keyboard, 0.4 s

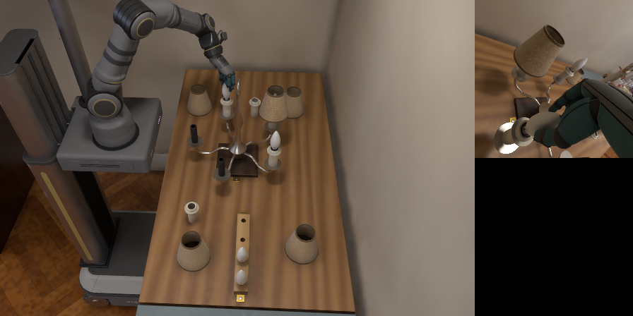R -31 929 1136, 1 100 0, 62 0 -79, 20, tips 13 16 105, 13 59 105, 6 38 58. Base. Camera 1165, 0 76 65, 100 -1 0

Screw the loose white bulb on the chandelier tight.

> x11 thumb -10 10 0 index 11 -9 0
